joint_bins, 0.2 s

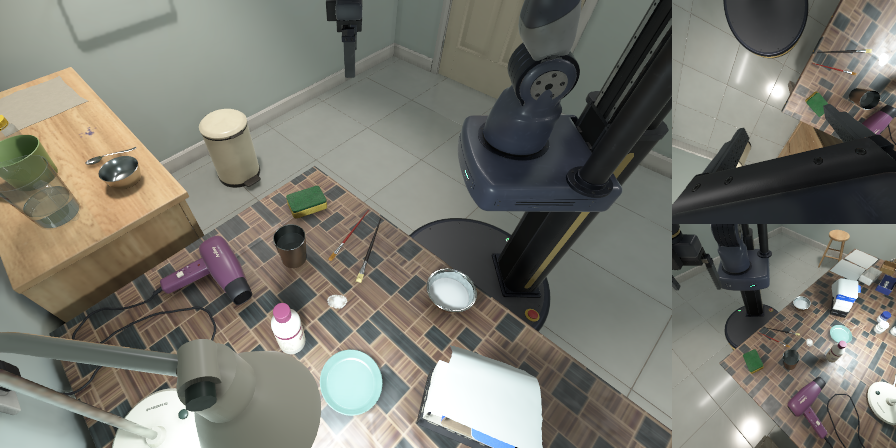R joints 4 17 86 1 77 -3, 455 -24 1097, -2 1 -100, 2 100 1, 110. Torso joints 517. Camera 442 729 1470, 5 -62 -78, -100 -4 -4

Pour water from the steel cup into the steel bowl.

123 143 117 135 135 143 255 128
